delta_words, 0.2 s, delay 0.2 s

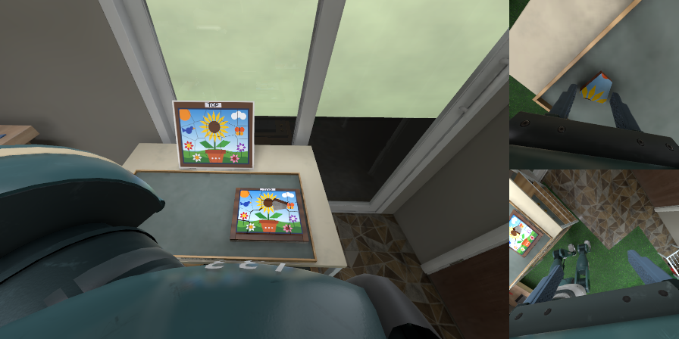R 444 89 34, 0 100 0, 85 0 -53, 110. L -469 561 294, 0 100 0, 83 0 56, 57. Base. Head 32 46. Camera 1370, 0 72 69, 100 0 0

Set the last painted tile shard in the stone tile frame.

R right 0 L down 5 tipaway 0 B500500500 E500500
